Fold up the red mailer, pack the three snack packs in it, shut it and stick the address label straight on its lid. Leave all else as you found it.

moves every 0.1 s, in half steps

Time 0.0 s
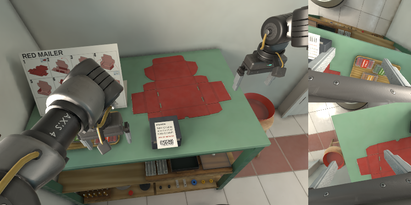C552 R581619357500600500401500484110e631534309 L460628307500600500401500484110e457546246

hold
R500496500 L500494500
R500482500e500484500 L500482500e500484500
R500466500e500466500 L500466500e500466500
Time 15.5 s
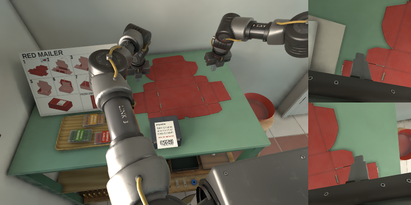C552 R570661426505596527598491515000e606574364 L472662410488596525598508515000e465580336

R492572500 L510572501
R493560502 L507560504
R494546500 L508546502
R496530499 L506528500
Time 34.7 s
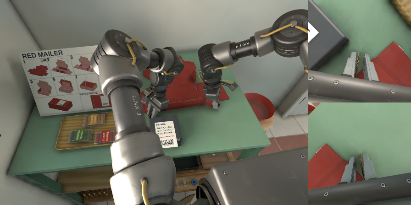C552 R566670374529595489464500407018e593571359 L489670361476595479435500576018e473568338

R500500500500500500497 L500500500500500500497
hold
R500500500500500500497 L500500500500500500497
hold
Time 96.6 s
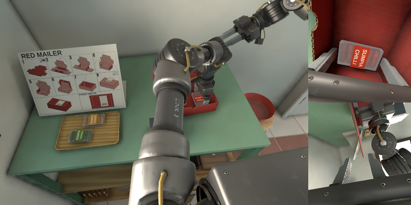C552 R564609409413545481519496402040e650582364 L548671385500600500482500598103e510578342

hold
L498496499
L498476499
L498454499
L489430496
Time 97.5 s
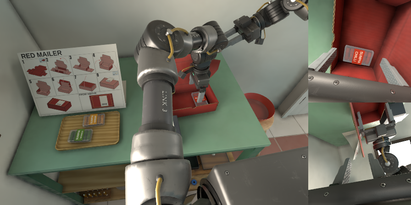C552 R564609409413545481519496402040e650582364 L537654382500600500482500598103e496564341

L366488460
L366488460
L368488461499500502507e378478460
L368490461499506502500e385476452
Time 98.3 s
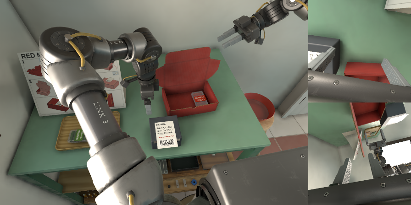C552 R564609409413545481519496402040e650582364 L484651366500600500503500600110e447558323

L372506452499572502500e421488431
L375506451499576502500e419500425
L371504451499578502500e420510421
L369506451500578500500
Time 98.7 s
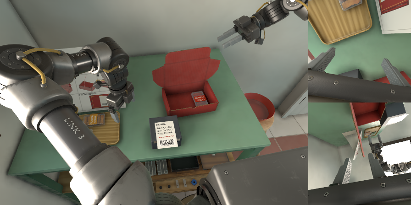C552 R564609409413545481519496402040e650582364 L459652356500600500552500586110e430558308

L370506453500578500500e433518419
L371508451500578500500e441522421
L372506452499578502500
L372506452499578502500e457518428
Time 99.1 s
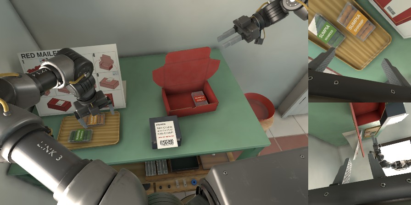C552 R564609409413545481519496402040e650582364 L436654348501600500585499553110e418561292

L378506454499574502500e464520434
L403506462500558500500
L432502475500542500500
L466500487499522502500
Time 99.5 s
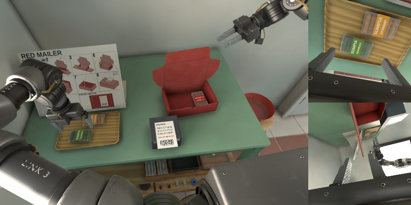C552 R563609409413545481519496402040e650582364 L413655339501600500600499507110e413564281

hold
hold
L502500501500500500500
hold
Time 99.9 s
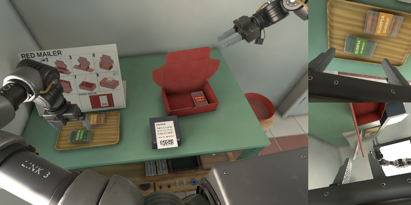C552 R564609409413545481519496402040e650582364 L411655338500600500600500504110e413564281

hold
L500522500500500500497
L502546501e494538505
L500566500e495546509
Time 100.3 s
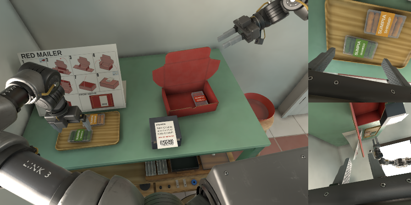C552 R564609409413545481519496402040e650582364 L411657338500600500600500504110e412567282

L500570500500500500497e496546507
L499552502e498532506
L502532501502500501497e497528501
L502512501e499510497
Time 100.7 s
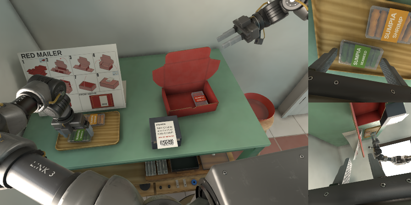C552 R563609409413545481519496402040e650582364 L412670339500600500600500503101e412575283

L501504498500500500497e499502497
L500500500500500500500
L500498500500500500497
hold
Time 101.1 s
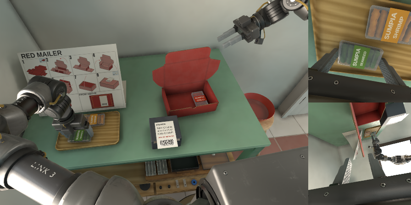C552 R564609409413545481519496402040e650582364 L412670338500600500600500504096e412575283

L500500500500500500497
hold
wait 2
L500496500
L500480500
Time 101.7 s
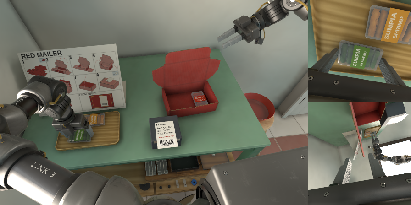C552 R564609409413545481519496402040e650582364 L412670339500600500600500504095e412575283

L502458501500498500500
L515438505500490500500
L532430512500480500500
L559440525500460500500
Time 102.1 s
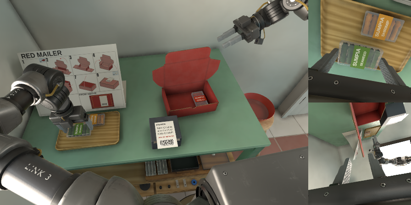C552 R563609409413545481519496402040e650582364 L414660340500600500599500510095e412571282

L585460537500442500500e521476540
L607478548498426499500e535470563
L621486554498414499500e543476576
L626490554500410500500e552474581
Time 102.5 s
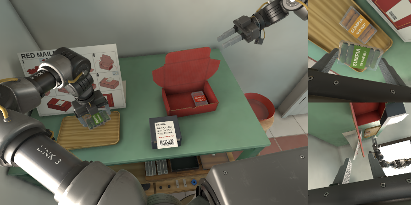C552 R564609409413545481519496402040e650582364 L434654348500600500584500555095e418566293

L628490554500410500500e558480583
L624488553500410500500e564484583
L624490553501410498500e573482581
L626490554501412498500e580484579
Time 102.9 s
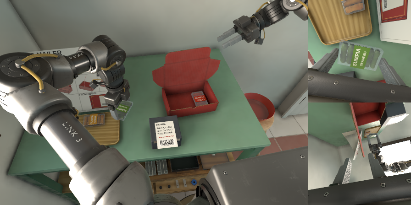C552 R564609409413545481519496402040e650582364 L459652359500600500536500593095e431562310

L628490554500418500500e585496579
L629494549500430500500e588498573
L631498545501448498500e598490568
L630502540501470498500e602496563
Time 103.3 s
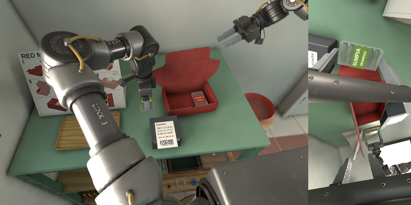C552 R564609409413545481519496402040e650582364 L488651370500600500485500599095e449560325

L635504538500486500500e606502558
L632508535e609510553
R500500500 L634510533e614512546
L632508533e618514539
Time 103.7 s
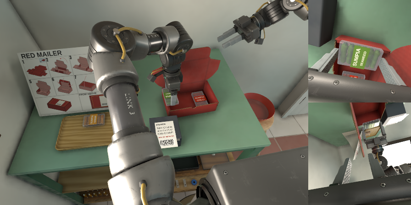C552 R564609409413545481519496402040e650582364 L514652377499600499482500598095e471561336

L628508531
L603506526
L570504518
L535500509503498499500
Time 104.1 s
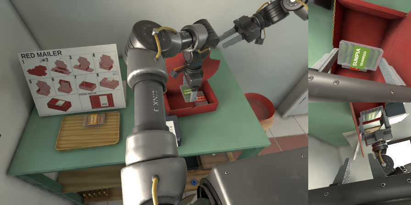C552 R564609410413545481519496402040e650582364 L532653382499600499482500598095e492564341

hold
L498500499
hold
hold
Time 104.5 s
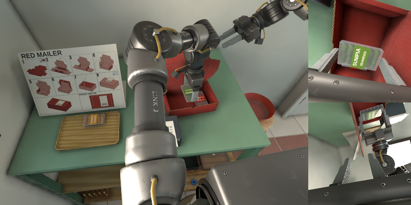C552 R564609409413545481519496402040e650582364 L534654382500600500481500598095e493565341

L500526500
L500554500
L498578499
L500576500
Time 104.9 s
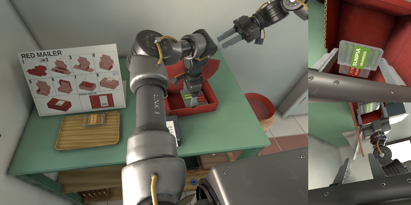C552 R564609409413545481519496402040e650582364 L534665382500600500481500598095e493571342

L500558500
L500530500
L500510500
L500502500500500500508
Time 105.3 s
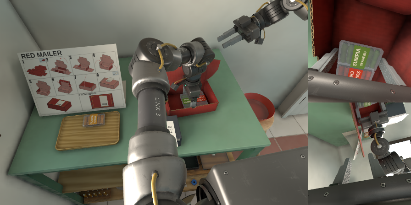C552 R564609409413545481519496402040e650582364 L534671382500600500481500598095e494577342

L500500500
hold
hold
L501496498
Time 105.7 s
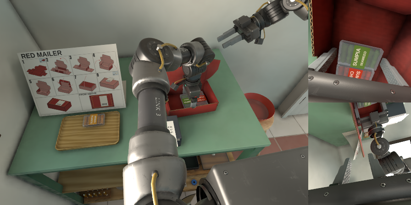C552 R564609409413545481519496402040e650582364 L534671383500600500481500598103e494577342

L500478500
L498456499e497466497
L489430496e485446493
L474420490e470436489
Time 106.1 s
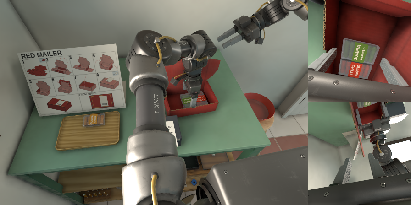C552 R564609409413545481519496402040e650582364 L532661382500600500481500598103e493571342

L441434482e432446483
L407460469
L382478463
L372484460498502499507
